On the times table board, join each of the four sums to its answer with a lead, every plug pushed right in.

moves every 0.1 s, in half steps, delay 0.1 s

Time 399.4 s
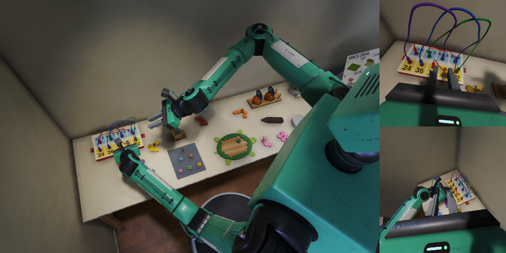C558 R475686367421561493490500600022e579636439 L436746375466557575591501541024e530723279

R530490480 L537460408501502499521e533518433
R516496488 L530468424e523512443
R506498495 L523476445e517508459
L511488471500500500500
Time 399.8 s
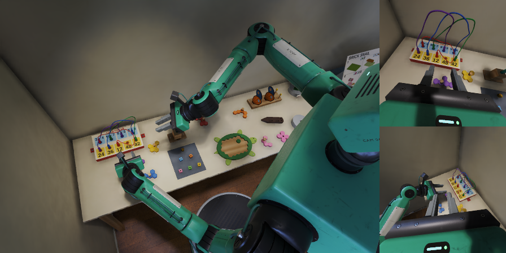C558 R481684363421561493491500600022e581635439 L443738357467557575592501540045e538727266

hold
hold
hold
hold
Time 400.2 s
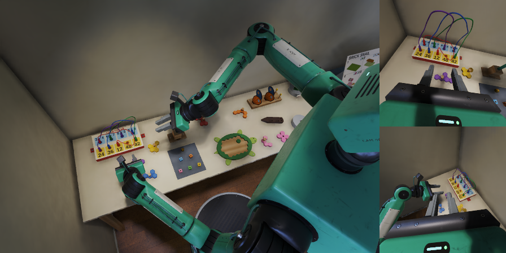C558 R481684363421561493490500600022e581635439 L444737353467557575592501540045e540728263

hold
hold
hold
hold
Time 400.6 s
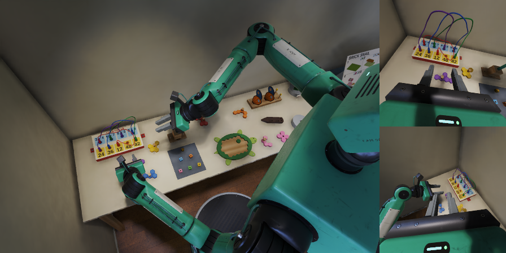C558 R481684363421561493490500600022e581635439 L445737353467557575592501540045e540728263

hold
hold
hold
hold
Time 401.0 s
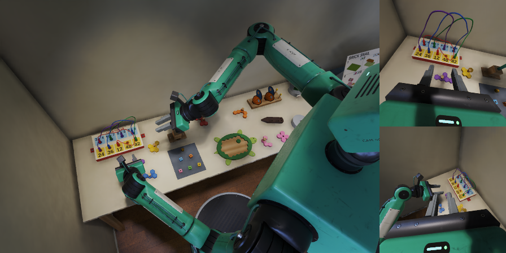C558 R481684363421561493490500600022e581635439 L445737353467557575592501540045e540728263

done
